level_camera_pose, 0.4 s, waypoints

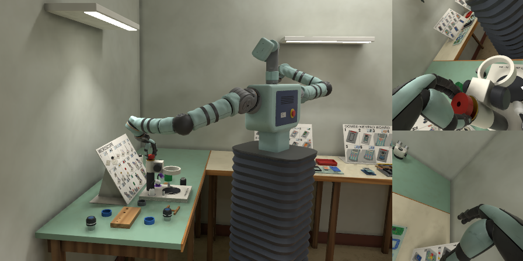R 486 149 2244, 0 100 1, -78 0 62, 81, tips 13 -10 103, 18 89 104, 3 90 105. L -225 430 1641, 0 100 1, -53 1 -85, 29, tips 11 -18 104, 21 -60 105, 5 -60 105. Base. Camera 631, 0 17 98, 100 -2 0
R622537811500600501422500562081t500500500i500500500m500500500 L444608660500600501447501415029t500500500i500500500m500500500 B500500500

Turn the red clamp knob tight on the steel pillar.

R622537811500600501422499562081 L444607660500600500404500473030t500501500i500499500m500498500
